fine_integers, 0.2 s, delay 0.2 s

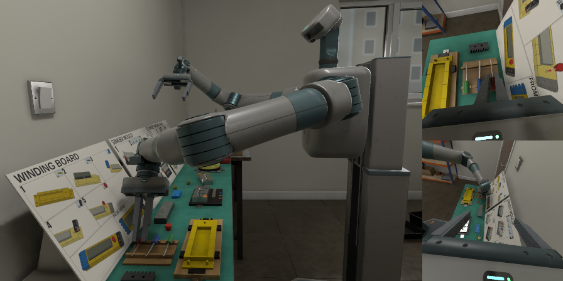R 701 -117 1193, 2 82 -58, 100 4 8, 128. L 605 424 812, -8 56 -82, 99 14 0, 13. Camera 269 1053 1181, 20 -97 -16, -98 -20 -3
70088,-11656,119320,-15945,-17241,-9114,12800,60462,42414,81169,-17318,-19841,-5346,1281

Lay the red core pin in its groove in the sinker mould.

70139,-11626,119286,-15942,-17247,-9121,12800,59927,40658,83988,-18036,-19377,-5481,841
